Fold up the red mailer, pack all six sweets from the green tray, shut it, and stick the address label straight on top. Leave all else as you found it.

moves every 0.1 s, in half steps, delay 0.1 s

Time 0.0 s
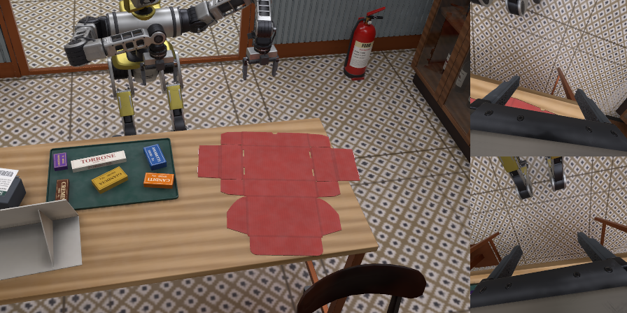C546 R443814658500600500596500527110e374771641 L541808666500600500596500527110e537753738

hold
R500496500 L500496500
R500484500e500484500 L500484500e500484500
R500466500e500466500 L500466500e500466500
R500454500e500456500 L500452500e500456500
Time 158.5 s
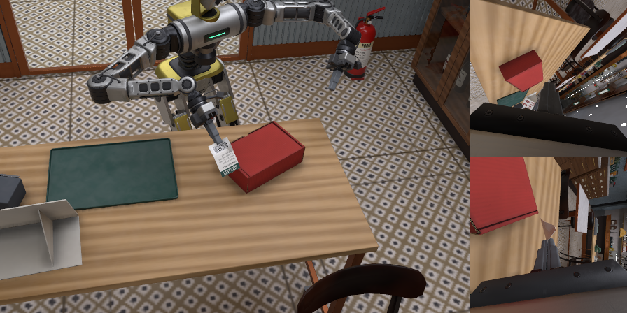C546 R506796557551557436535418455000e404772592 L604785621467556424536433435000e607770732

R590500566e611508458
R587500571e615510468
R585498573e618508478
R581498576e622504489
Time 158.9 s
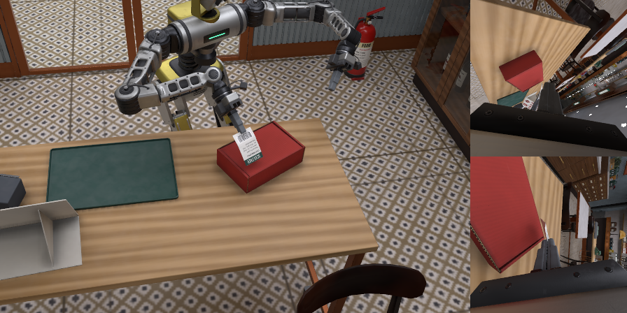C546 R526795572551557436535418455000e428774583 L604785621467556424536433435000e607770732

R573500573e613500498
R543500547
R514500516
hold
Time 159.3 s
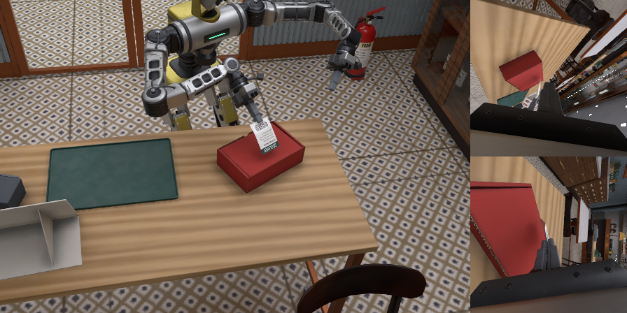C546 R538795584551557435535418456000e450774581 L604786622467556424536433435000e607770732

hold
R500524500
R500544500
R500544500
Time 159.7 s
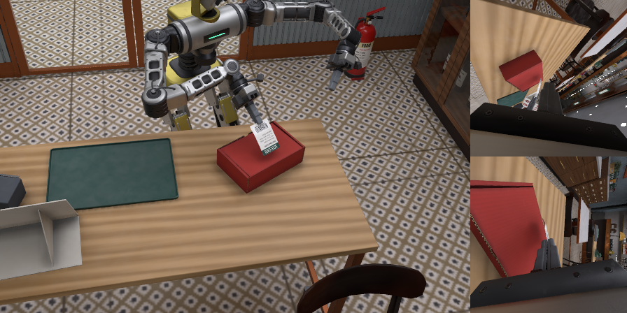C546 R538799584551557436535418455000e450775581 L604785622467555424536433436000e607770732

R498534500
R495532505
R491536511
R488538514
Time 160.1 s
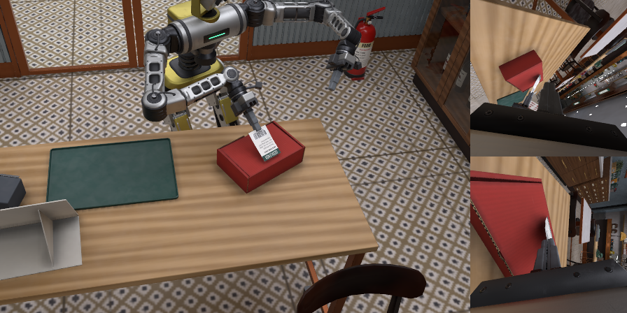C546 R538807585551557436535418455000e449780582 L604785621467555424536433435000e607770732

R488538514
R489536512
R493532511500500502518
R497518506
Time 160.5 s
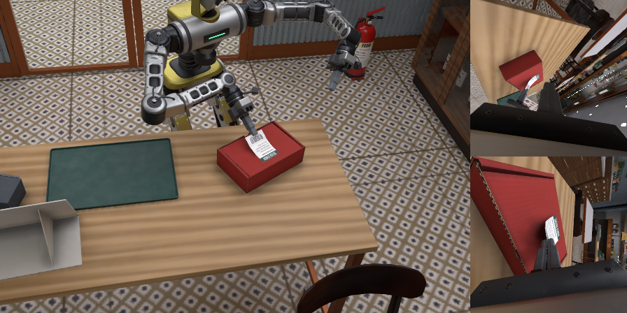C546 R535815587551557436536418455000e447784583 L604785621467555424536433435000e607770732

hold
hold
R500502500
hold
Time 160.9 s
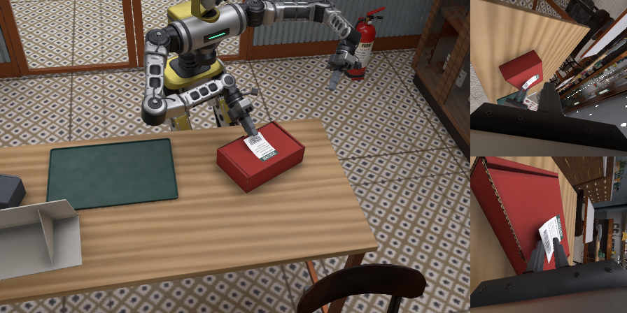C546 R535816588551557436536418455018e447785583 L604785621467555424536433435000e607770732

R498500502
R491498511
R483496521502500500500
R479488523511502509500
